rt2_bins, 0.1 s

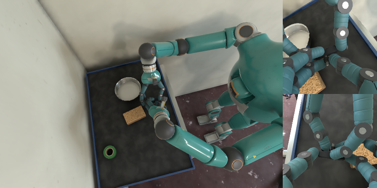R 599 -38 122, 4 62 -78, 99 7 11, 56, tips 0 -27 148, 12 60 146, -12 31 148. L 599 -19 113, -5 -74 -67, -86 37 -35, 5, tips 0 7 145, 12 -17 146, -12 -14 147. Camera 675 286 888, -2 -43 -90, -97 23 -8

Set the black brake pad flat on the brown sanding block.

0 128 128 129 128 128 128 133 128 127 128 128 129 128 128 130 128 129 128 129 128 128 128 255 128 128 128 128 128 128 128 128 128
